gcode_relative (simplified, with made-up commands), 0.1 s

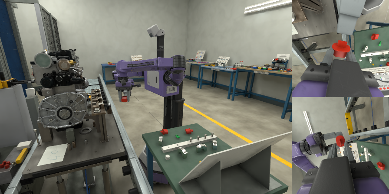R 462 178 278, 50 85 -15, -8 -13 -99, 26. L 498 248 266, 0 1 -100, -86 51 1, 41. Base. Camera 833 1157 587, -46 -84 -30, -88 48 -2

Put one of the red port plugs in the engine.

T2 G91 G1 X0.0 Y0.0 Z0.0 A0.0 B0.0 C0.0 S31.1
